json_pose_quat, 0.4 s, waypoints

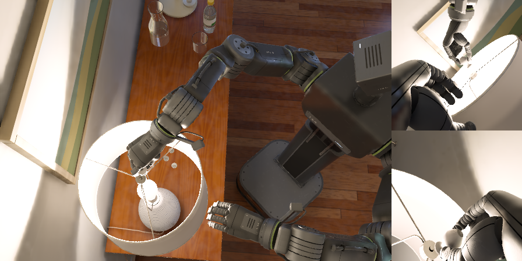R 698 -224 713, 30 -1 -95, 95 0 30, 10, tips 13 24 104, 13 55 105, 5 38 52, -9 36 47, -18 35 43. L 618 -18 709, 25 -44 -86, -37 78 -51, 33, tips 13 -17 104, 17 -62 105, 3 -62 105, -11 -64 103, -23 -65 92. Camera 743 23 1554, -24 -27 -93, -76 65 1
{"right": {"position": [0.698, -0.224, 0.713], "rotation": [0.109, 0.701, 0.697, 0.104], "gripper": 0.010, "thumb": [0.013, 0.024, 0.104], "index": [0.013, 0.055, 0.105], "middle": [0.005, 0.038, 0.052], "ring": [-0.009, 0.036, 0.047], "little": [-0.018, 0.035, 0.043]}, "left": {"position": [0.618, -0.018, 0.709], "rotation": [0.074, -0.215, 0.940, -0.253], "gripper": 0.033, "thumb": [0.013, -0.017, 0.104], "index": [0.017, -0.062, 0.105], "middle": [0.003, -0.062, 0.105], "ring": [-0.011, -0.064, 0.103], "little": [-0.023, -0.065, 0.092]}}

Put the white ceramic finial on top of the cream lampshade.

{"right": {"position": [0.708, -0.223, 0.704], "rotation": [0.112, 0.701, 0.696, 0.109], "gripper": 0.000, "thumb": [0.014, 0.034, 0.101], "index": [0.014, 0.045, 0.102], "ring": [-0.009, 0.035, 0.047]}}
